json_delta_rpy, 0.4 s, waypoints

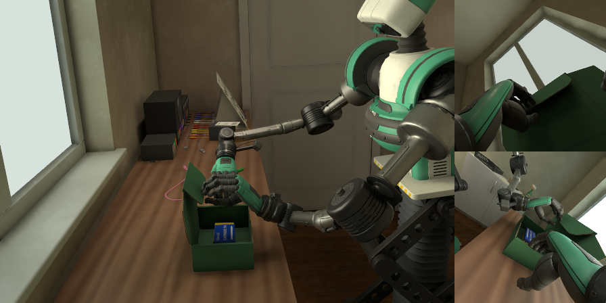R 486 -159 831, 2 37 -93, 5 93 37, 73, tips 15 2 124, 21 90 125, 4 90 125, -12 91 121, -27 90 108. L 545 12 926, 99 -2 -17, -17 -1 -99, 18, tips 15 -29 124, 21 -61 125, 4 -64 125, -12 -62 122, -27 -60 109. Base. Camera 495 1090 1371, 0 -96 -30, -100 2 -5

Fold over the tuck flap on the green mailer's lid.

{"right": {"position": {"x": -0.9, "y": -1.0, "z": -6.5}, "rotation": {"roll": -1.1, "pitch": 0.6, "yaw": 0.1}, "grip": 0.73, "thumb": {"thumb_x": 0.1, "thumb_y": 0.1, "thumb_z": 0.0}, "index": {"index_x": 0.1, "index_y": 0.1, "index_z": 0.0}, "middle": {"middle_x": 1.0, "middle_y": -5.0, "middle_z": 1.0}, "little": {"little_x": 0.0, "little_y": 0.1, "little_z": 0.0}}, "left": {"position": {"x": 17.1, "y": -0.2, "z": -9.6}, "rotation": {"roll": 0.1, "pitch": 2.8, "yaw": 0.0}, "grip": 0.65, "thumb": {"thumb_x": 0.0, "thumb_y": 19.3, "thumb_z": 0.0}, "index": {"index_x": 0.1, "index_y": -21.9, "index_z": -0.1}, "middle": {"middle_x": 1.0, "middle_y": -28.3, "middle_z": -3.7}, "ring": {"ring_x": 0.0, "ring_y": -21.1, "ring_z": -0.4}, "little": {"little_x": 0.5, "little_y": -23.1, "little_z": 0.0}}, "base": {"forward": 0.1, "left": -0.2, "turn_left": 0.0}}
